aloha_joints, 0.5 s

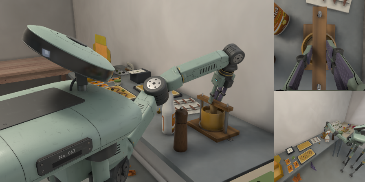R joints -17 121 92 50 86 114 -102, 850 -38 165, 10 34 -93, 96 -29 0, 31. Torso joints 618. Base. Camera -223 -600 621, 66 67 -33, 70 -71 -3
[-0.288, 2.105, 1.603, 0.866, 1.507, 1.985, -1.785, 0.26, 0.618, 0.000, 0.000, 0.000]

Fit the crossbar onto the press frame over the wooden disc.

[-0.288, 2.105, 1.603, 0.865, 1.506, 1.985, -1.785, 0.39, 0.618, 0.000, 0.000, 0.000]
